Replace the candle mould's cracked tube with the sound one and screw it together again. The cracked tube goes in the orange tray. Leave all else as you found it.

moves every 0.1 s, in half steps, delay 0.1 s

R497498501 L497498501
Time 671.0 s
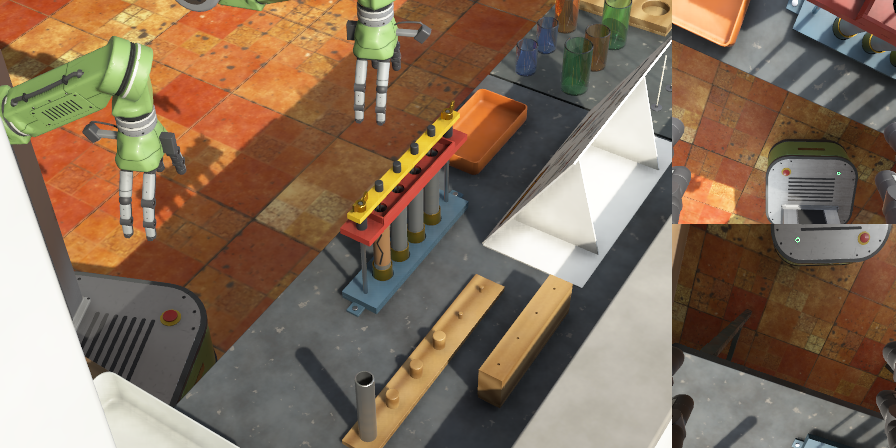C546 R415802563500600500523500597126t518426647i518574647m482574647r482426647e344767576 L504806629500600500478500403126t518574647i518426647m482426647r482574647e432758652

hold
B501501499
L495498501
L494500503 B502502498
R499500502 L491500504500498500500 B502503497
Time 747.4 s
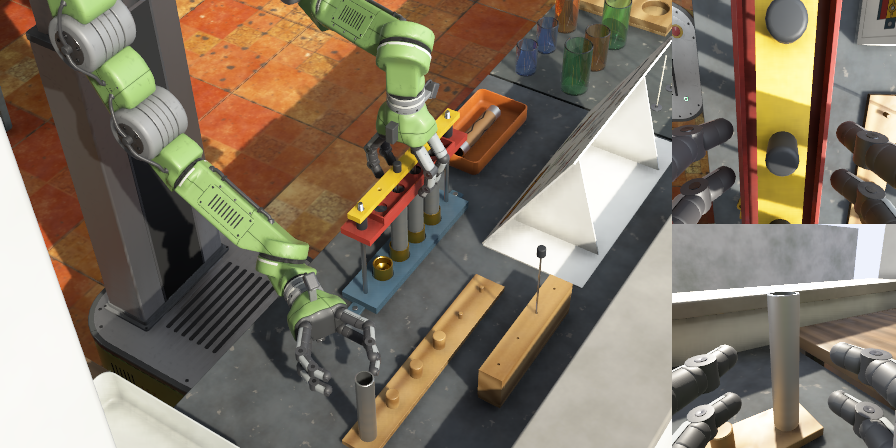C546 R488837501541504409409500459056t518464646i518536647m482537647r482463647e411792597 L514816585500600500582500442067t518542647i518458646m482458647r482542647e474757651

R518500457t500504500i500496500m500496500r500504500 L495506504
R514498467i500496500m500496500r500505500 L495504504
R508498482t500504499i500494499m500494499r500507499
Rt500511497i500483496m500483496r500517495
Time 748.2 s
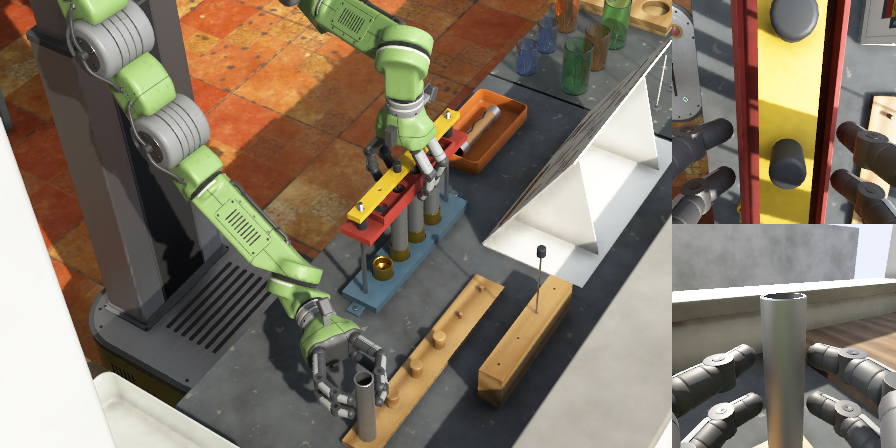C546 R493838491541504409409499458037t518473647i518525646m482526646r482475646e420788588 L513817585500600500582500442067t518542647i518458646m482458647r482542647e473758651

hold
hold
R498496503
hold
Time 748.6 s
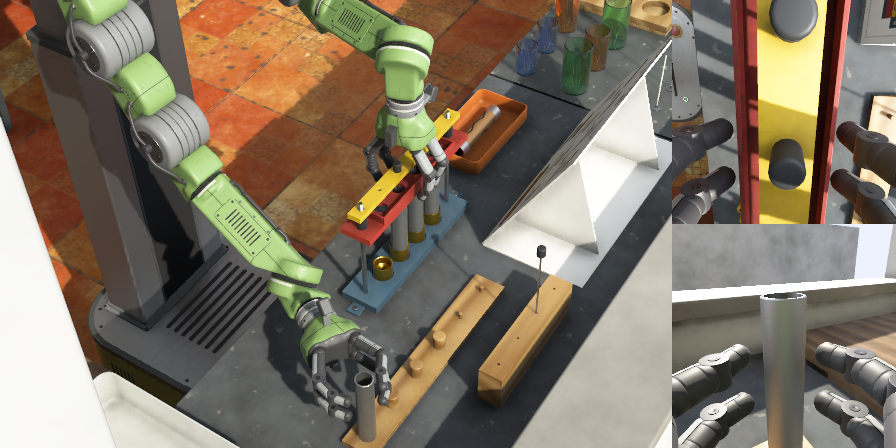C546 R493838491541504409409499458042t518471647i518529647m482529647r482471647e420788588 L514817585500600500582500442067t518542647i518458646m482458647r482542647e473758651

R498498503
hold
hold
Rt500504500i500495500m500496500r500504500 Lt500495500i500505500m500504500r500496500
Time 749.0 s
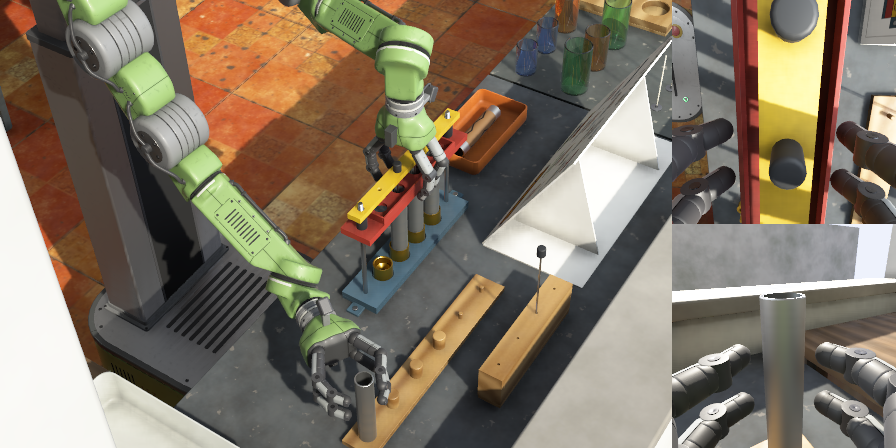C546 R493838491541504409409499458042t518471647i518529647m482529647r482471647e420788588 L513817585500600500582500442067t518542647i518458646m482458647r482542647e473758651

Rt500505500m500495500r500505500 Lm500505500r500495500
Rt500505500i500495500m500495500r500505500 Lt500495500i500505500m500505500r500495500
Rt500505500i500495500m500495500r500505500 Lt500495500i500505500m500505500r500495500
Rt500505500i500495500m500495500r500505500 Lt500495500i500505500m500505500r500495500
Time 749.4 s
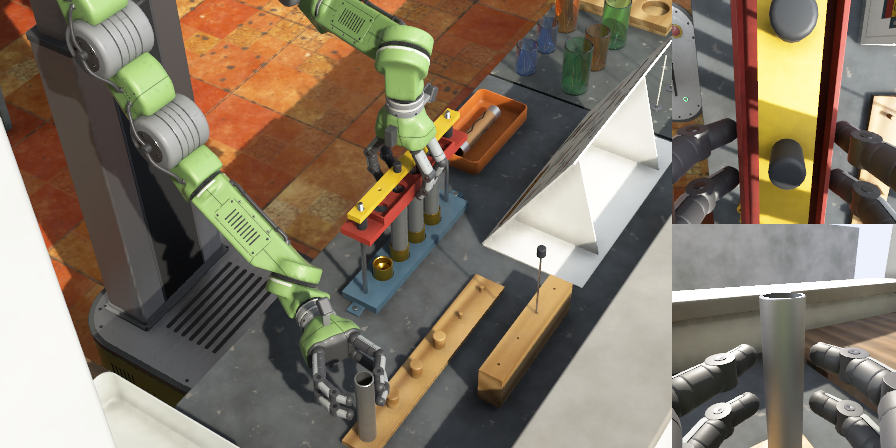C546 R493838491541504409409499458033t518476647i518524647m482525647r482475646e420788588 L514817585500600500582500442058t518537647i518463646m482462647r482538647e473758651

Rt500505500i500495500m500495500r500505500 Lt500495500i500505500m500505500r500495500
Rt500505500i500495500m500495500r500505500 Lt500501500i500499500m500501500r500499500
Rt500499500i500499500m500495500r500505500 Lt500494499i500509499m500509499r500491499
Rt500503499i500496498m500497499r500503499 Lt500487497i500519496m500519496r500482496
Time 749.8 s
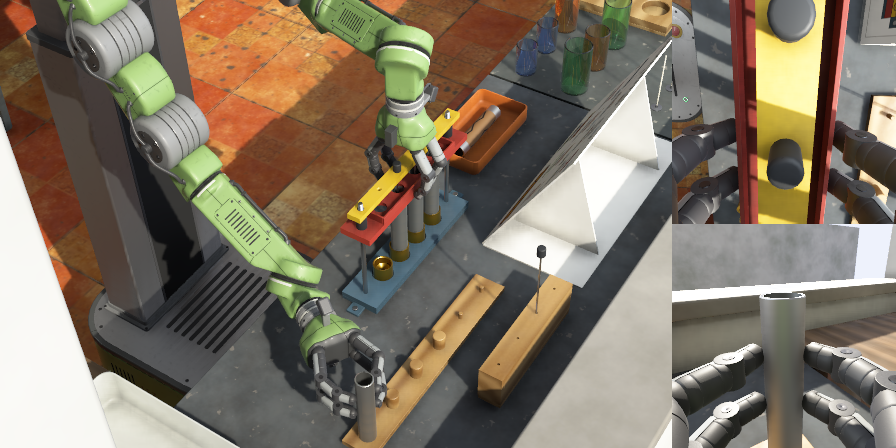C546 R493838491541504409409499458024t518480647i518520647m482520647r482480647e420788588 L514817585500600500582500442054t518535647i518465647m482465647r482535647e473758651

Rt500510496i500486494m500488495r500512495 Lt500480495i500527492m500527492r500473492
Rt500516494i500478491m500479491r500521491
Rt500518492i500475489m500476489r500524489 Li500525493m500525493
Rt500517493 Lt500482495
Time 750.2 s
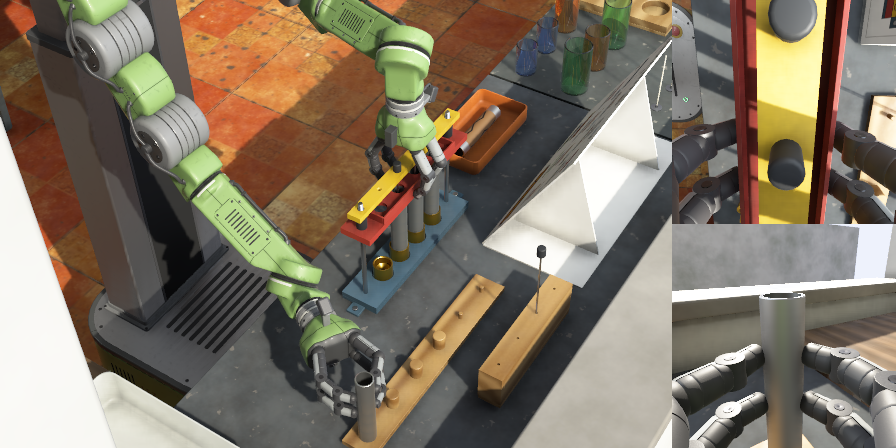C546 R493838491541504409409499458020t518482646i518518646m482518646r482482646e420788588 L514818585500600500582500442050t518533646i518467646m482467647r482533646e473759651

Ri500476490r500523490
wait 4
L498498503
hold
L498496503
hold
hold
R499480502
R499462502
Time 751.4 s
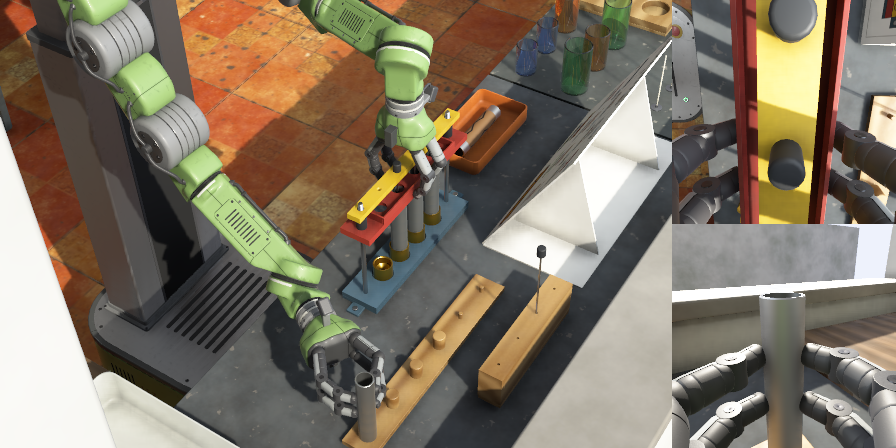C546 R493838491541504409409499458020t518482646i518518646m482517646r482482646e420788588 L513818585500600500582500442050t518533646i518467646m482467647r482533646e473759652

R500450504
R496452511498502499500
R482464536498508499500
R465478565498516499500
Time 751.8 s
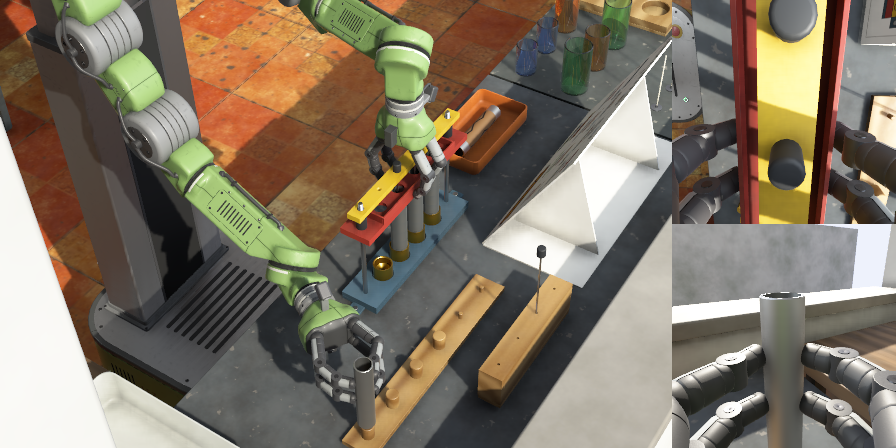C546 R492829492540504409409499460020t518482646i518518646m482517646r482482646e415789592 L513818585500600500582500442050t518533646i518467646m482467647r482533646e473759652

R451490590500522500500
R448492599498522499500
R449496606498516499500
R452496608
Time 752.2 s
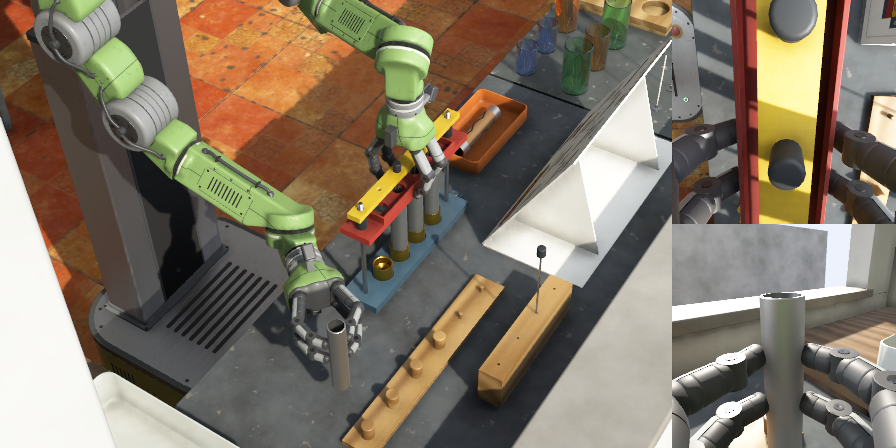C546 R482827510528504404404500472020t518482646i518518646m482517646r482482646e406791603 L513818585500600500582500442050t518533646i518467646m482467647r482533646e473759652

R454498609498498499500
R456498609497492501500
R458498610497488501500
R464496611498484499500
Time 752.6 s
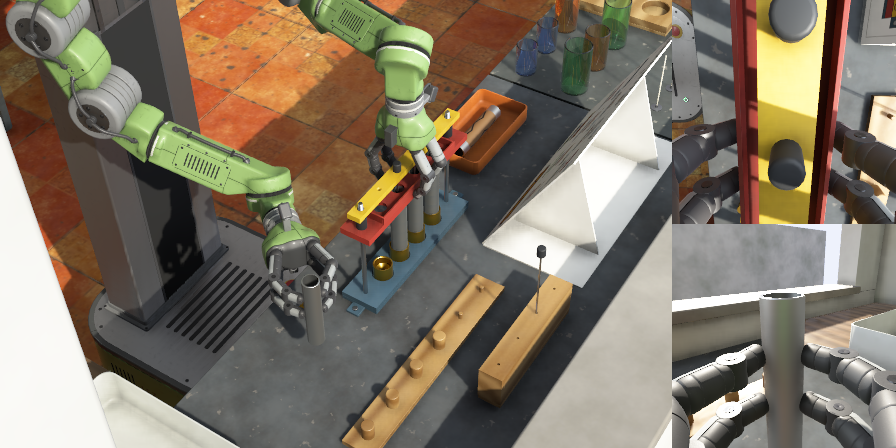C546 R473827532530505405405499470020t518482646i518518646m482517646r482482646e390791612 L513818585500600500582500442050t518533646i518467646m482467647r482533646e473759652

R477498613498478499500 L498486503
R493500613498470499500 L498476503
R513500611498460499500 L498468503
R529500606498452499500 L498466503
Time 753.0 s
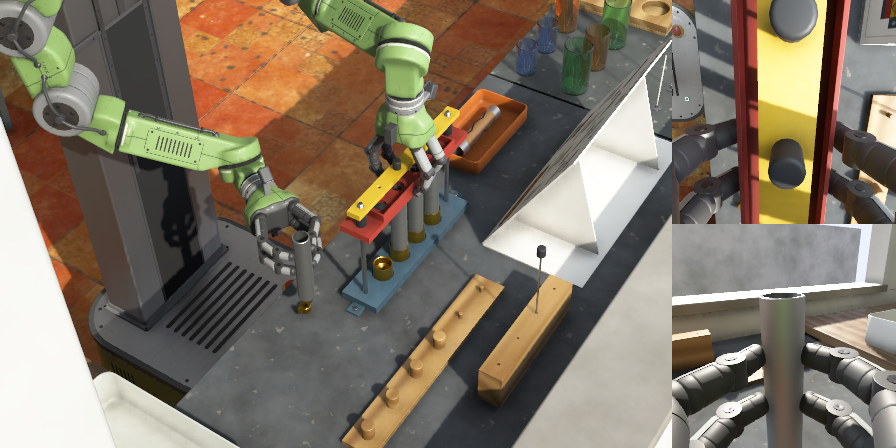C546 R470828555546505411411499454020t518482646i518518646m482517646r482482646e374789612 L513816585499600500582501442050t518533646i518467646m482467647r482533646e473758651

R545502595499448497500 L498462503
R554504584499446497500 L498464503
R548504564498454499500
R535502548500466500500
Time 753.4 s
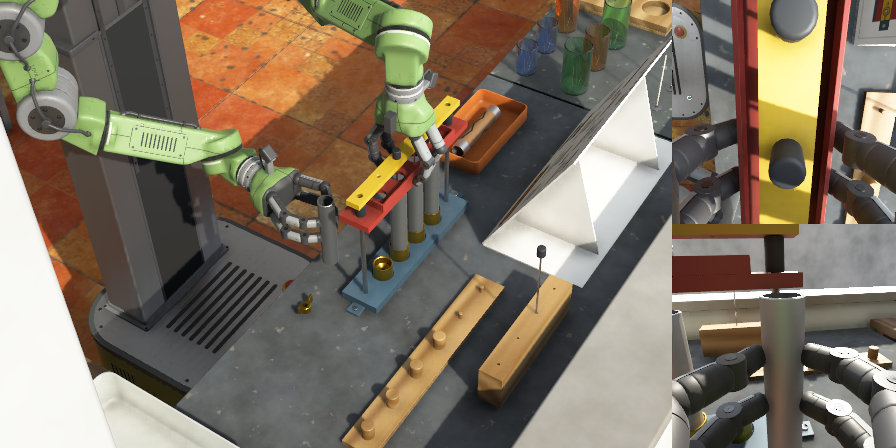C546 R480828574574504433433500426020t518482646i518518646m482517646r482482646e368787609 L513810585500600500582500442050t518533646i518467646m482467647r482533646e473755651

R519498527500480500500 L498492503
R506500513
hold
hold
